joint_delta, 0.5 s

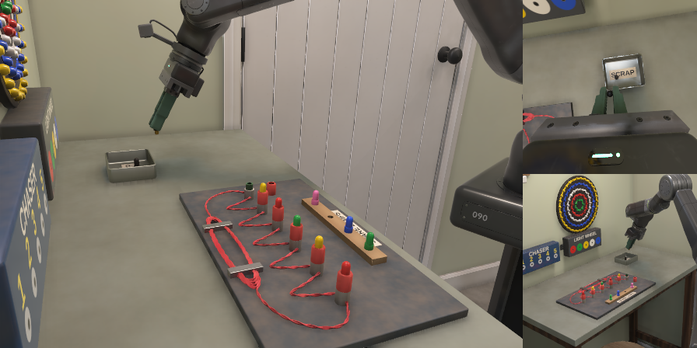R joints 47 55 52 13 47 152, 556 -562 112, 42 -20 -88, -43 -90 0, 11. Torso joints 434. Base. Camera 983 146 318, -66 -66 -36, -71 70 3

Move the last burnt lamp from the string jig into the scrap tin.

R526595353487535531489
